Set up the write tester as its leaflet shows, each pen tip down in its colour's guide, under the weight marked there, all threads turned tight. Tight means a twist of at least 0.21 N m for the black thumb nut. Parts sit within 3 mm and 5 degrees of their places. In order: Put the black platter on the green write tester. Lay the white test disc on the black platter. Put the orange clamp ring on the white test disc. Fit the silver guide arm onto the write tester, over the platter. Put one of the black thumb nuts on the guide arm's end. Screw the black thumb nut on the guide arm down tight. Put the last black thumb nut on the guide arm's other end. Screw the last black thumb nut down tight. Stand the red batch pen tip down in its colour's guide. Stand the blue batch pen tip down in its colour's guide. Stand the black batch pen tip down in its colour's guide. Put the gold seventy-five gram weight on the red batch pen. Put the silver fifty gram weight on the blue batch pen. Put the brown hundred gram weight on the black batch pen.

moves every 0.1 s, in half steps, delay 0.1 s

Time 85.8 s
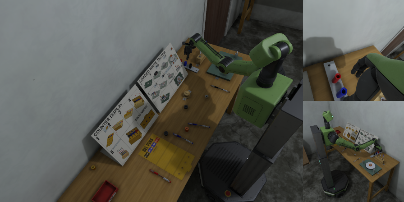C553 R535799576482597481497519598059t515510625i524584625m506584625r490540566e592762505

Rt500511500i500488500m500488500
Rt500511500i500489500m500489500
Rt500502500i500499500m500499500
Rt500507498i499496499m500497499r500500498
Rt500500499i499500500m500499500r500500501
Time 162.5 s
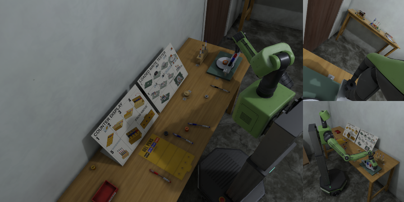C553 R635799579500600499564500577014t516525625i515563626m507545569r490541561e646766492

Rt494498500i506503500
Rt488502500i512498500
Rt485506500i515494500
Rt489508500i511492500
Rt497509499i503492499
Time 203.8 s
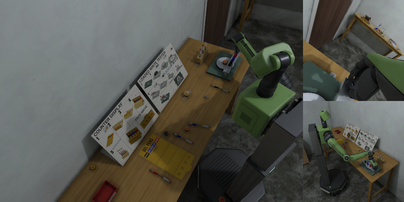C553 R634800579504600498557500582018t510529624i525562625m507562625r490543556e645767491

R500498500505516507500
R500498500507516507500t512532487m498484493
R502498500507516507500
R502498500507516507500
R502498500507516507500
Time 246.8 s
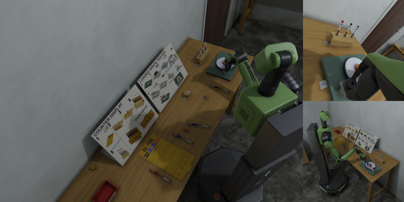C553 R604799534500600500490500600017t513525625i515570625m507545569r490542562e639791457

Rt486508500i514493500
Rt492509500i509492500
Rt501510500i501491499
Rt508512499i494488497
Rt510512498i492487496
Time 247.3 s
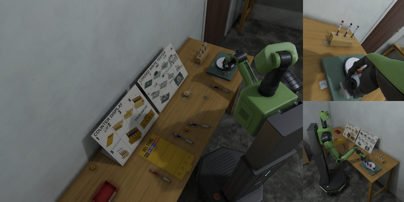C553 R604799534500600500490500600004t498534625i531561625m506545569r490542562e639791458

Rt510507499i494491497
Rt511506499
Ri495491497
Rt512507498i494491496
Rt512508498i493491496
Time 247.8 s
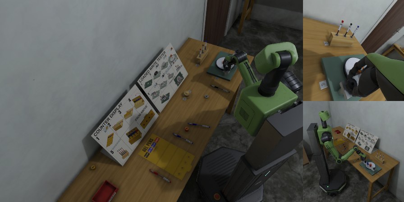C553 R604799534500600500490500600004t502534625i527561626m506545569r490542562e639791458

Rt512509497i493490496
Rt512511496i494490496
Rt511512496i496489496
hold
Rt503498500i498502500
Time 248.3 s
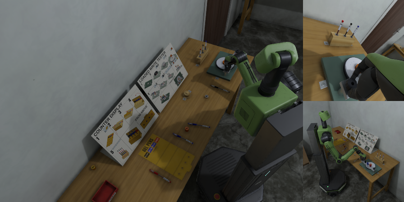C553 R604799534500600500490500600011t511529625i517565625m506545569r490542562e639792457

Rt501496500i499505500
Rt500496500i500505500
Rt494498500i505502500
Rt488502500i511498500
Rt485507500i514493500
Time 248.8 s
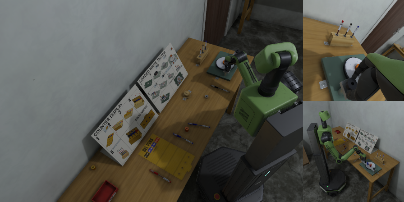C553 R604799534500600500490500600018t512525625i517570625m506545569r490542562e639791458

Rt489509500i511492500
Rt497509499i503491499
Rt506511499i497489498
Rt510512499i493488497
Rt511507500i494490497
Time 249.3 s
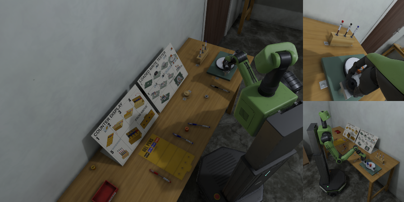C553 R604799534500600500490500600002t499536624i530560625m506545569r490542562e639791458

Ri494491497
Rt511506499
Rt511507498i494491496
Rt512508498i493491496
Rt512509497i493491496
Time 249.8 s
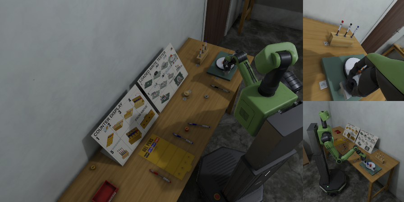C553 R604799534500600500490500600005t503534625i527562626m506545569r490542562e639791458

Rt512510497i494490496
Rt511511496i495489496
Rt510512496
Rt504499500i497501500
Rt502497500i499504500
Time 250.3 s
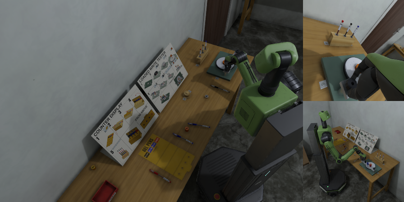C553 R604799534500600500490500600011t512529625i516565625m506545569r490542562e639791457

Rt501496500i500505500
Rt497497500i503503500
Rt490500500i509499500
Rt485505500i513495500
Rt486508500i513492500
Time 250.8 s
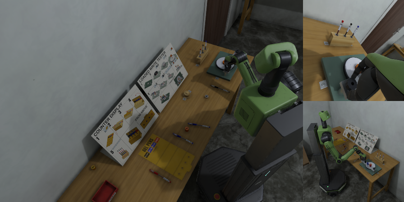C553 R604799534500600500490500600018t510525625i519570625m506545569r490542562e639791458

Rt494509499i507492499
Rt503511499i499490498
Rt509513499i493488497
Rt510511499i493488497
Rt510506500i494491498
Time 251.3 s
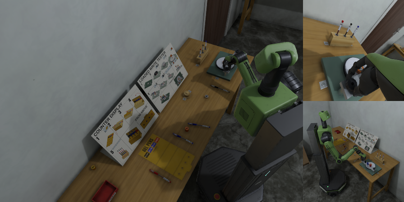C553 R604799534500600500490500600001t500536624i530560625m506545569r490542562e639791458

Rt511506499i495491497
R500502500t511506499i494491497
Rt511508498i493491496
Rt512509497i493491496
Rt512510497i494490496
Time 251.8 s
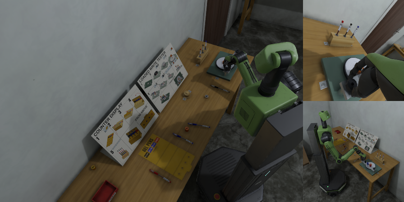C553 R604799534499600500490500600006t504532625i525562626m506545569r490542562e639791458

Rt512511496i495489496
Ri496488496
Rt509513496
Rt502498500i498503500
Rt501496500i500505500
